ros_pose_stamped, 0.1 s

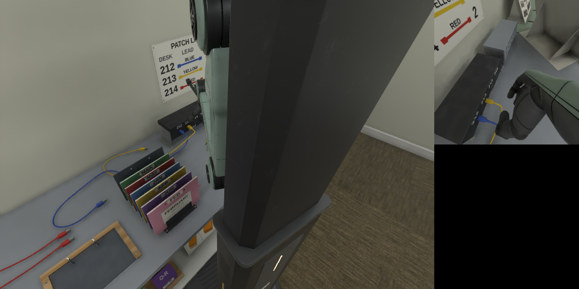R 501 -119 946, 34 45 -82, 19 -89 -41, 21, tips 22 28 129, 23 84 130, 8 52 89, -13 48 79. Base. Camera -260 237 1552, 63 -39 -67, -53 -85 0
pose: {position: {x: 0.5008, y: -0.1191, z: 0.9460}, orientation: {x: -0.953, y: -0.055, z: -0.194, w: 0.226}}
gripper: {position: 0.0214}
thumb: {thumb_x: 0.0221, thumb_y: 0.0279, thumb_z: 0.1286}
index: {index_x: 0.0227, index_y: 0.0843, index_z: 0.1303}
middle: {middle_x: 0.0083, middle_y: 0.0525, middle_z: 0.0891}
ring: {ring_x: -0.0135, ring_y: 0.0481, ring_z: 0.0793}
base: {forward: 0.0000, left: 0.0000, turn_left: 0.000}

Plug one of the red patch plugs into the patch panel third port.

pose: {position: {x: 0.4954, y: -0.0744, z: 0.9558}, orientation: {x: -0.937, y: -0.166, z: -0.181, w: 0.250}}
gripper: {position: 0.0220}
thumb: {thumb_x: 0.0221, thumb_y: 0.0279, thumb_z: 0.1285}
middle: {middle_x: 0.0083, middle_y: 0.0525, middle_z: 0.0892}
ring: {ring_x: -0.0135, ring_y: 0.0481, ring_z: 0.0794}
base: {forward: 0.0001, left: 0.0000, turn_left: 0.001}
